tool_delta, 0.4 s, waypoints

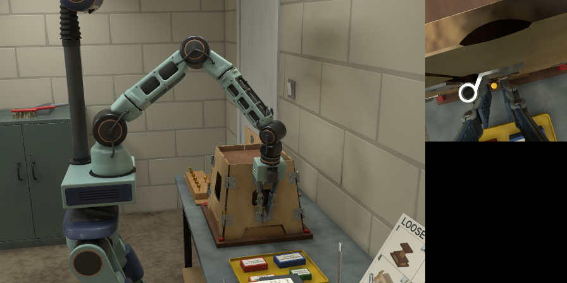R 166 614 1484, -5 98 22, 99 2 17, 20. Base. Camera 742, 0 25 97, 100 2 0

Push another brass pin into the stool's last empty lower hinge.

R498499483500500500499 B500500500
